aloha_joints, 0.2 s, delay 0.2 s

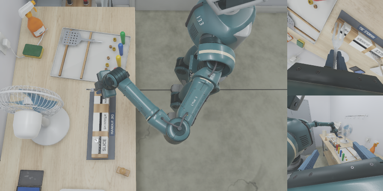R joints -6 45 53 127 -40 86 -49, 275 -286 1283, 27 96 -7, 93 -25 27, 110. L joints 98 74 -94 111 -104 72 -113, 501 360 1106, 46 1 -89, -42 89 -20, 11. Torso joints 488. Base. Camera 267 732 2235, 3 -32 -95, -99 -17 3
[1.709, 1.290, -1.640, 1.937, -1.819, 1.250, -1.966, 0.10, -0.109, 0.791, 0.928, 2.215, -0.705, 1.493, -0.861, 1.00, 0.488, 0.000, 0.000, 0.000]

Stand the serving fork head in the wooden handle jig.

[1.723, 1.323, -1.640, 1.931, -1.831, 1.298, -2.273, 0.00, -0.109, 0.790, 0.928, 2.215, -0.705, 1.494, -0.861, 1.00, 0.488, 0.000, 0.000, 0.000]
